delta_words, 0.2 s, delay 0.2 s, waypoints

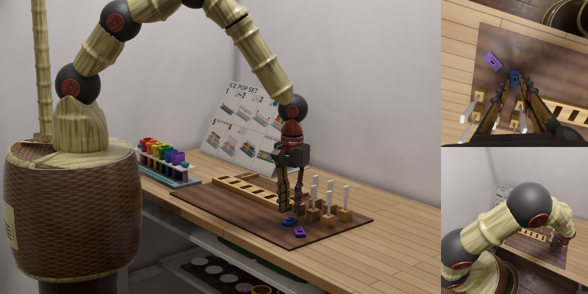R 198 698 1842, 0 100 0, -83 0 56, 26. Base. Camera 767, 0 28 96, 100 0 0

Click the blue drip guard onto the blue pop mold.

R down 30 away 2 close 3 B500500500
